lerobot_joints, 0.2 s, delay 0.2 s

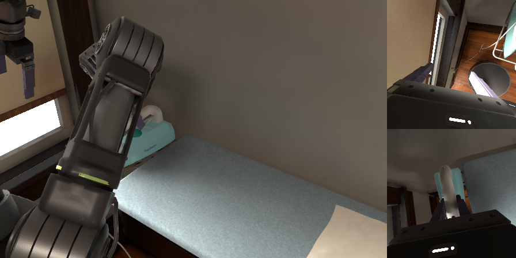R joints -27 55 23 84 -65 57 80, 553 160 973, 42 0 -91, 0 -100 0, 29. L joints -108 40 -131 123 -6 66 -24, 326 364 1142, 0 33 -94, 0 -94 -33, 110. Torso joints 594. Camera -84 -527 1525, 68 50 -53, 59 -81 0
{"right_j1.pos": -27.4, "right_j2.pos": 54.8, "right_j3.pos": 23.1, "right_j4.pos": 84.1, "right_j5.pos": -64.8, "right_j6.pos": 56.8, "right_j7.pos": 80.4, "right_grip.pos": 27, "left_j1.pos": -108.0, "left_j2.pos": 40.2, "left_j3.pos": -130.9, "left_j4.pos": 123.5, "left_j5.pos": -6.4, "left_j6.pos": 66.3, "left_j7.pos": -24.1, "left_grip.pos": 100, "t1.pos": 594.4}

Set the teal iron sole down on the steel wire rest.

{"right_j1.pos": -27.4, "right_j2.pos": 55.0, "right_j3.pos": 23.1, "right_j4.pos": 83.9, "right_j5.pos": -64.7, "right_j6.pos": 56.9, "right_j7.pos": 80.2, "right_grip.pos": 53, "left_j1.pos": -107.9, "left_j2.pos": 40.2, "left_j3.pos": -130.8, "left_j4.pos": 123.5, "left_j5.pos": -6.4, "left_j6.pos": 66.2, "left_j7.pos": -24.0, "left_grip.pos": 100, "t1.pos": 594.9}
